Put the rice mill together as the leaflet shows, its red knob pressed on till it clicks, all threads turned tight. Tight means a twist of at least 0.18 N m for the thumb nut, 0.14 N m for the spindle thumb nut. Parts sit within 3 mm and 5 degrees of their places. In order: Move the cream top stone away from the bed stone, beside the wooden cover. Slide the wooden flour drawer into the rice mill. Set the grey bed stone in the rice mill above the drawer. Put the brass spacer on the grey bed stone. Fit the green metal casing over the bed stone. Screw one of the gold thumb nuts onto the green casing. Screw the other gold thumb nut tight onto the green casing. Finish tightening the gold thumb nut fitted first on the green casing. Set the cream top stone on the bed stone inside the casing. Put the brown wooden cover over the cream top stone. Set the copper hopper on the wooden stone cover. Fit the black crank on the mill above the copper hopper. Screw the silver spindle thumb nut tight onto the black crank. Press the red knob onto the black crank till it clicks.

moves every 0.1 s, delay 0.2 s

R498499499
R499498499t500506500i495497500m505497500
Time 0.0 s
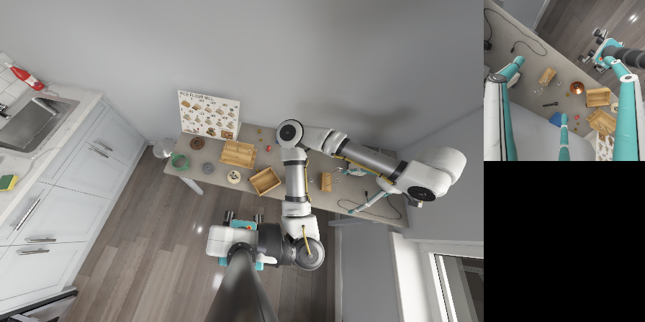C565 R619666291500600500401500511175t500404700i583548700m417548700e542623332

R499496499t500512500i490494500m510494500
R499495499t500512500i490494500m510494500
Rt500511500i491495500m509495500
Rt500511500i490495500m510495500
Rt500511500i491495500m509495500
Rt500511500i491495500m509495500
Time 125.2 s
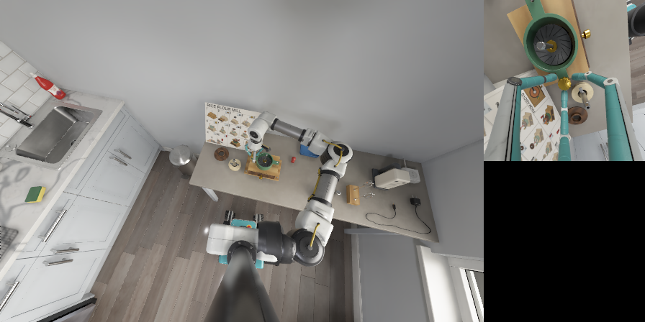C566 R516732365500600500421500439036t500475699i522512699m479512699e595653325

R498499499500421500500
R499499499500421500500
R499499499500421500500
R499499499500422500500
R499499499500422500500e502499499
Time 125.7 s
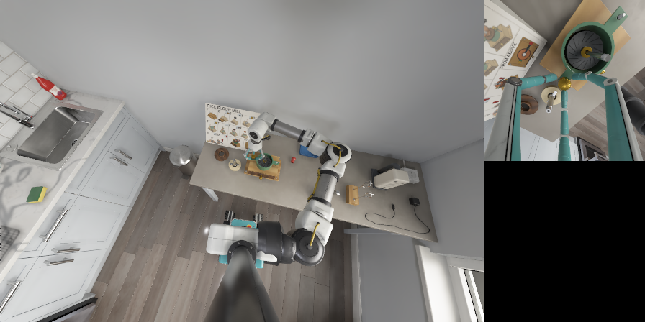C566 R516734365500600500513500401036t500475699i522512699m479512699e595654326

R499499499500422500500
R499499499501421501500
R499499499500421501500
R499499499500421501500
R499499499500422500500
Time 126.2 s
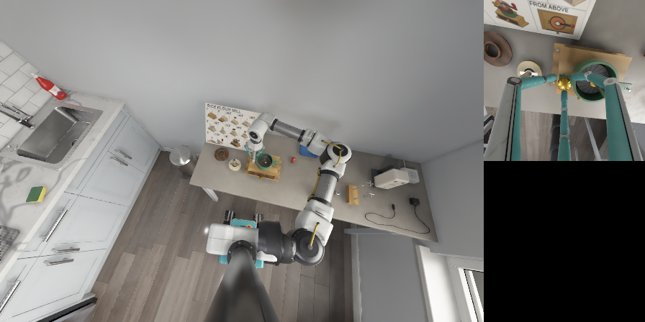C566 R516734365500600500592500460036t500475699i522512699m479512699e595654325

R498499499500422500500
R499499499501421500500e502497499
R499499499500421500500
R499499499500421500500
R499498499500422500500
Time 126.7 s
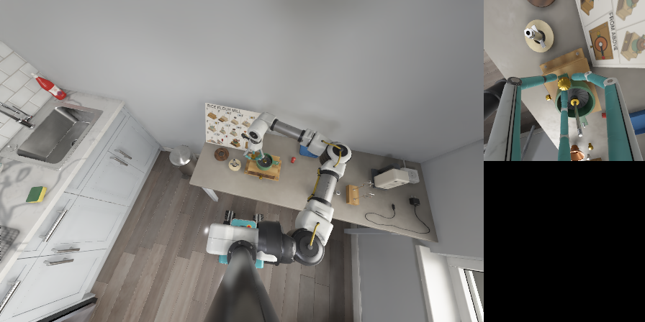C566 R516733365500600500581500559036t500475699i522512699m479512699e595653325

R498498499500422501500
R499499499500422501500
R499499499500424500500
R499499499500428500500t500502500i497499500m502499500
R499499499500439500500t500508500i493496500m507496500
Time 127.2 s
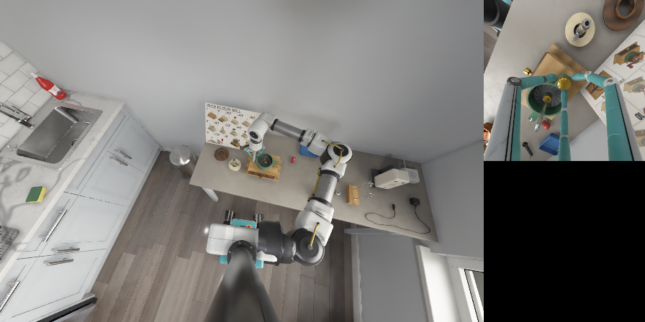C566 R516733365500600500491500600036t500475699i522512699m479512699e595654325

R499499499500453500500t500502499i497499499m503498499
R499499499500471500500t500509497i488493496m511493496
Rt500499500i500499500m502499500
R499499499500496500500m499501501
R499499499500503500500t500506499i490494497m510495498
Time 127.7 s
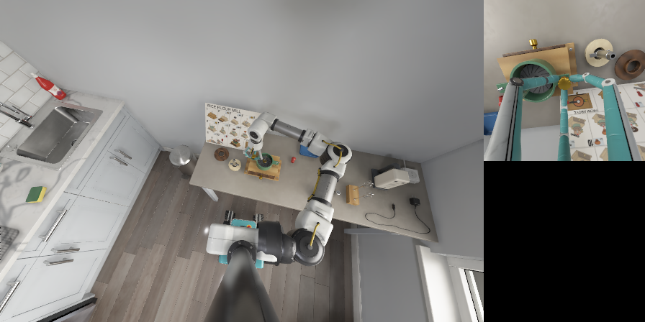C566 R516733365500600500436500577024t500481698i516510699m484508698e595654325

R499499499500513500500t500516495i479488492m520489492
R499499499500525500500t500516494i477487490m521488491e500497500
R499499499500542499500i478488491m520488491
R499499499500556499500
R499499499500567499500
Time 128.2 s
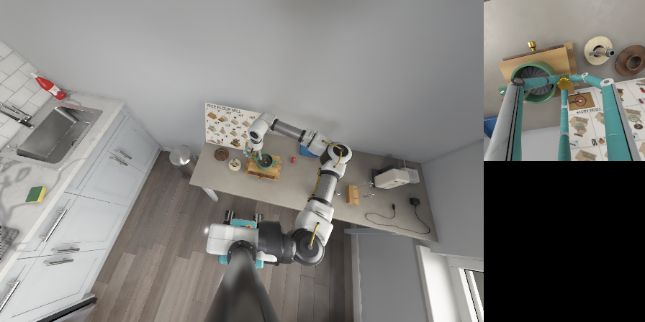C566 R516733365500600500453500588022t500483698i516508699m486509698e595653325

R499498499500573500500
R499498499500576500500
R499498499500578500500
R498499499500578500500t500515495i477488490m521487491
R498499499500579499500t500513496i479490492m518489493e500498500
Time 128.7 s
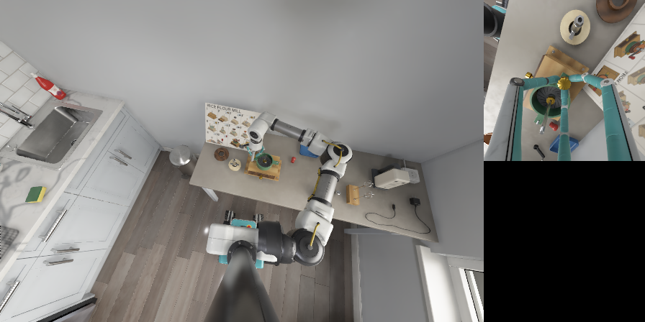C566 R516733365500600500543500590022t500482698i516508699m486508698e595653325

R498498499500579499500t500512496i481491493m517490493
R498498499500579499500t500511497i483492494m516491494
R499498499500578500500t500513496i480490492m519489492
R499498499500578500500t500512497i481490493m518490493
R499498499500578500500t500511496i483491493m516490493
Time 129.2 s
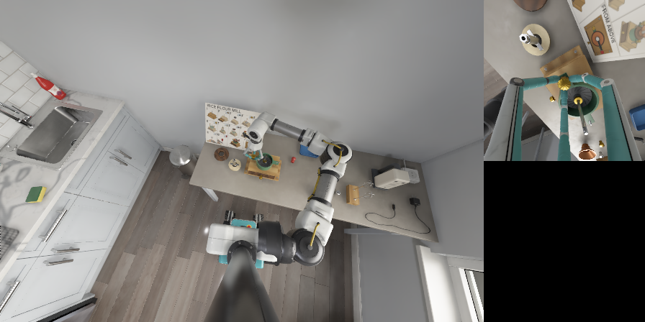C566 R516733365500600500600500508022t500482698i515509699m485508698e595653325

R499498499500578499500t500512496i482490493m518490493
R499498500500579499500t500511496i483491493m516491493e500498500
R499498500500579499500t500513496i480490492m519489492
R499498500500579499500t500511497i483491494m516491494
R499498499500578500500t500513496i481489492m520489492
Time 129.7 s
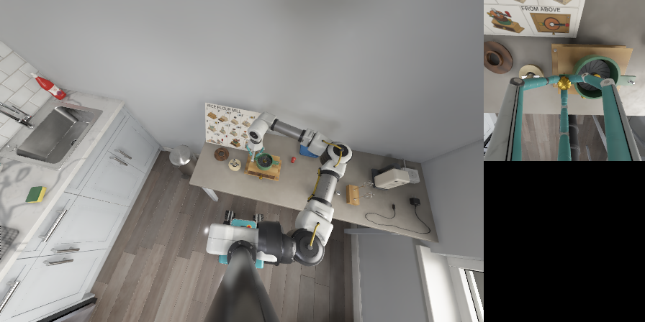C566 R516733365500600500558500419022t500482698i515509698m485508698e595653325

R499498499500578500500t500515495i478488491m522487490
R499498499500578500500t500517494i475486489m525486489
R499498499500579499500
R499498499500579499500t500510497i483491493m517490493e500498500
R499498499500579499500t500512496i481489492m520489491
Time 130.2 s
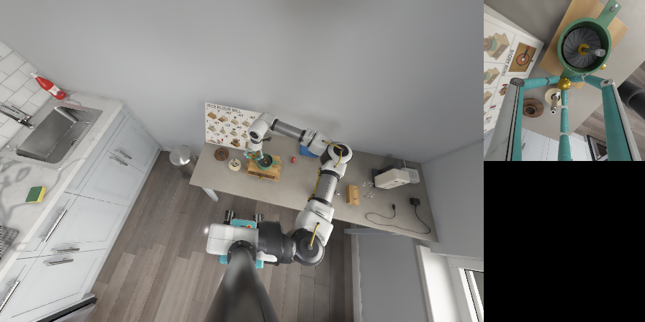C566 R516733365500600500460500408021t500483698i515509698m485508698e595654325

R499498499500578499500t500515495i478487490m522487490
R499498499500576500500t500517494i475486489m525485488
R499498499500571500500m525486489
R500498499500560500500t500514495i477488490m522487490
R499498499500547500500t500512496i480489492m519489492
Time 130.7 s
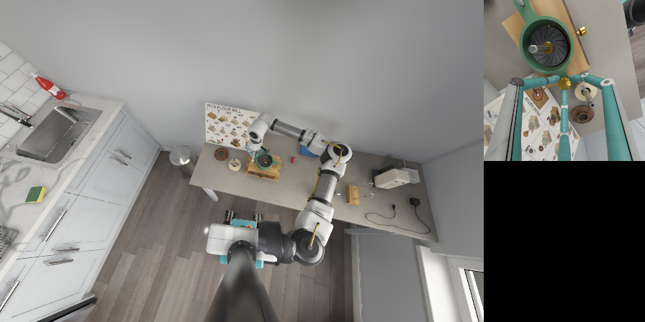C566 R516733365500600500401500486021t500483698i515508698m486508698e595653325

R499498499500530500500t500510497i483491493m516490493
hold
hold
hold
hold
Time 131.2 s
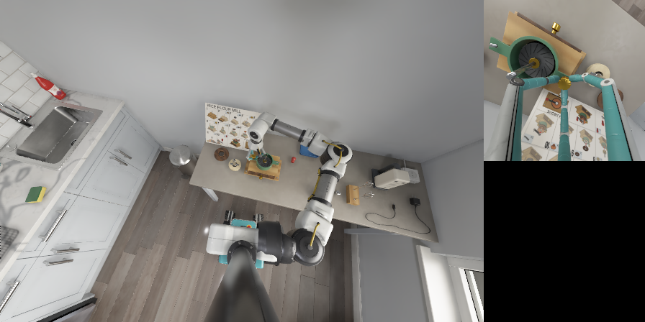C566 R516733365500600500404500527022t500482698i515509699m486508698e596653325

hold
Rt500508498i487493495m512493495
Rt500503500i495498499m504497499
Rt500499500i501500500m499500500
Rt500499500i501501500m499501500
Rt500498500i501501500m499501500
Rt500498500i502501500m498501500
hold
Ri502501500m498501500
Rt500498500i502501500m497502500
Rt500497501i502502500
R499497499m498501500
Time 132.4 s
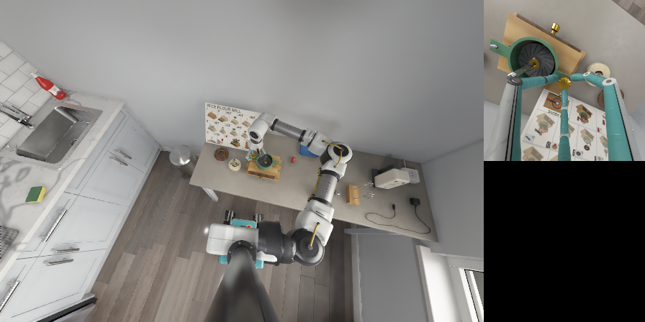C566 R516733365500600500404500528030t500479698i519511699m482511699e595653325

R499488499t500498501e500491500
R499475499i501500500
R500460499
R503449498500497500500t500499500i501501500m498501500
R514447494500487499500
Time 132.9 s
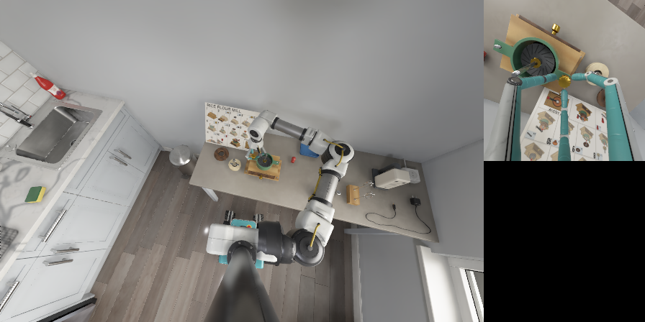C566 R516727365500600500404500528036t500475699i521512699m479512699e596649325

R527452489500476499500t500499500
R540467485500465500500
R549480483500459500500
R554493482500455500500
R554499482500453500500
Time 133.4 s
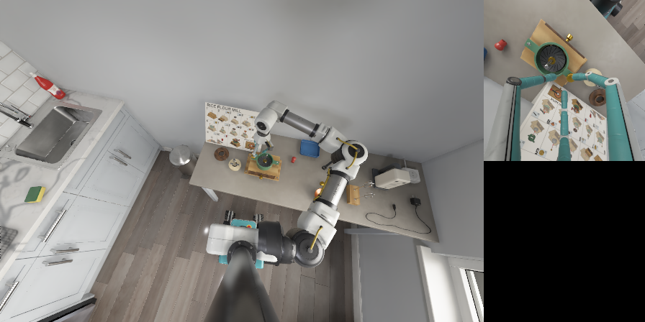C566 R527711361500600500400500498039t500474700i522513699m477513699e605642319

R554503481500452499500
R553506481500452499500e541507459
R553509481500452499500
R552512482499452499500
R552516482500452499500
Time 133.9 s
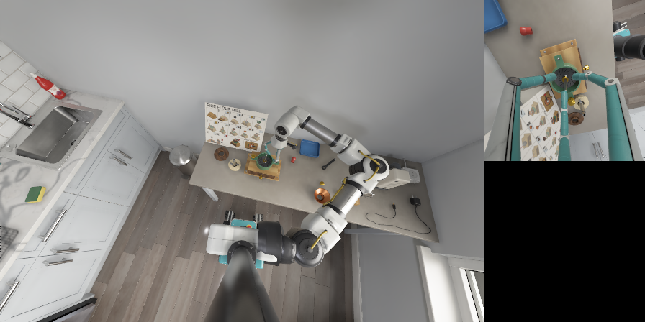C566 R546712355499600501417500445039t500474700i522513699m477513699e618645307

R552518482500453499500
R551519482500453500500
R551519482500452500500
R551520482500452500500
R551520482500452500500
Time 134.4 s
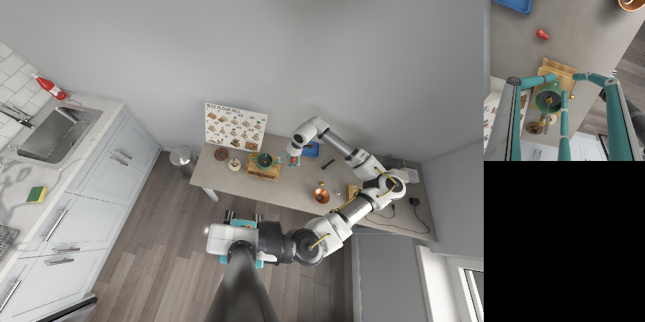C565 R568721349500600500471500404039t500474700i522513699m477513699e632651288

R552520482500452499500
R552520482500452499500
R551520482500452500500
R551520482500452500500
R551520482501452500500
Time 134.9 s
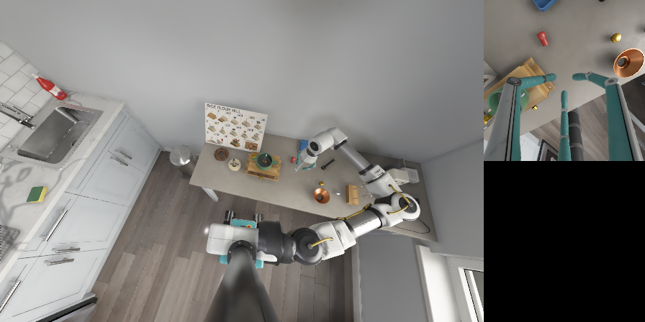C565 R588729342500600500534500406039t500474700i522513699m477513699e639654270

R552520483501452500500
R552520482501452500500
R552520483500452500500
R551520482500452499500
R551520483500452499500
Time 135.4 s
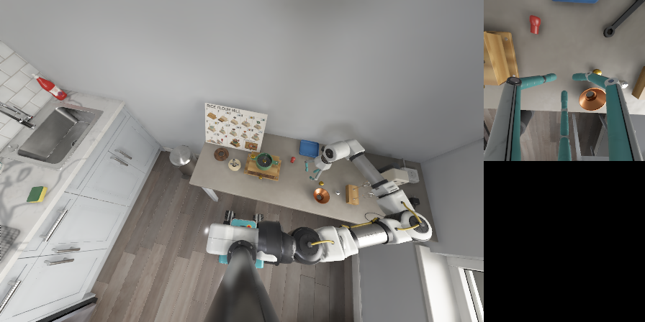C565 R606736337499600500579501439039t500474700i522513699m477513699e642655258

R551521482501453499500
R548523483501456500500
R537525487501465500500
R523525491500477500500
R511518495
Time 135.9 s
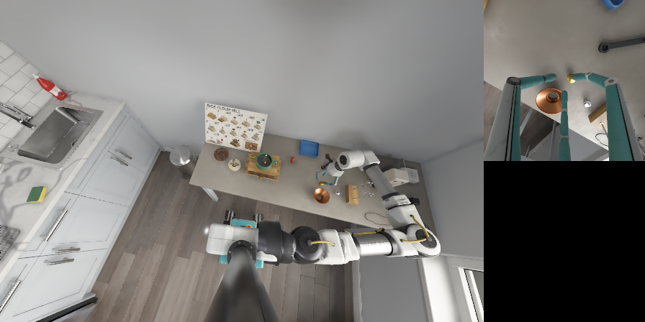C565 R627746330500600500600500500039t500474700i522513699m477513699e643655245

R504510498500495499500
hold
hold
hold
hold
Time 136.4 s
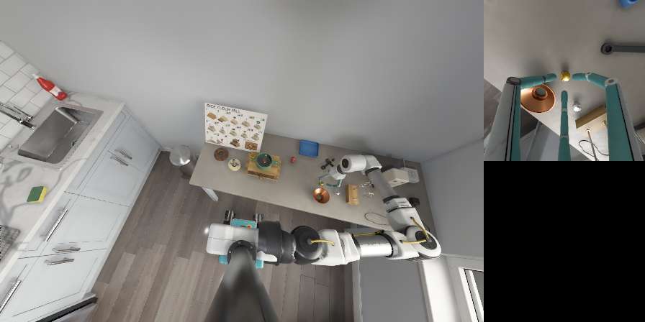C565 R630751329500600500599500511039t500474700i522513699m477513699e643656244

R500507499
R501515499
R502525498
R501530499
R500529499
R499524499
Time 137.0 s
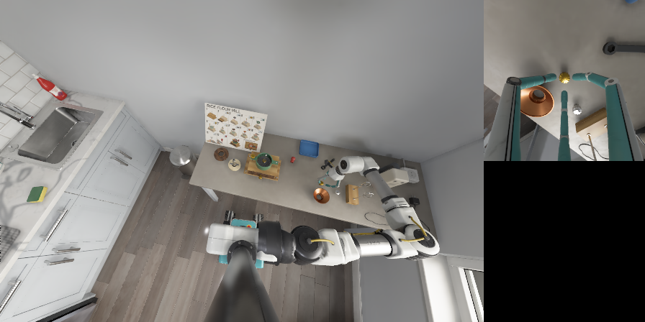C565 R631757329500600500599500511039t500474700i522513699m477513699e643657245

R499515499
hold
hold
Rt500503500i498498500m501499500
Rt500508500i494496500m506496500
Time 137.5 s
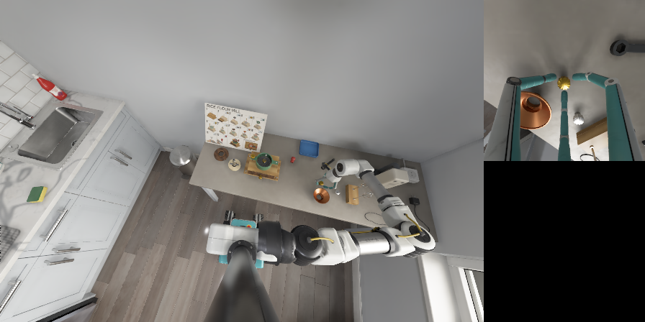C565 R631764329500600500599500511039t500474700i522513699m477513699e643658247

Rt500511500i491494500m509495500
R498498499t500505500i496498500m508495500
Rt500498500i501500500m503498500
Rt500506498i493496498m505497498
Rt500515495i483490493m514492494
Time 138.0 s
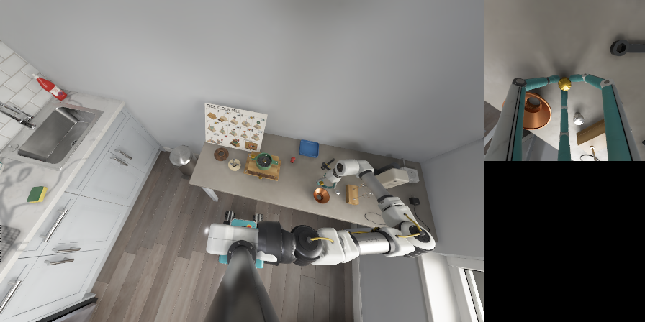C565 R631764329500600500599500511025t500481700i517510700m484509700e643658247

Rt500518494i479488492m519490492
Rm519489492
Ri480487492m519489492
R499497499m520488492
R499490499i479486492
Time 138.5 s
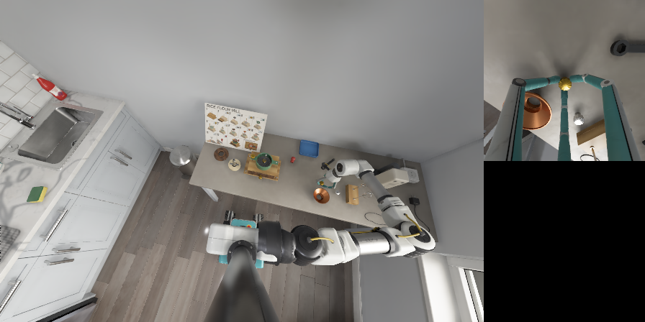C565 R631764329500600500599500511021t500484699i515510699m485509699e643658247

R499482499t500516495i478486491m521488492
R499470499m522488491
R499463499t500517494i477486490
R498462499t500518494i476485490m524487490
R498467499t500520493i473483488m526485489
R499477499m527485488
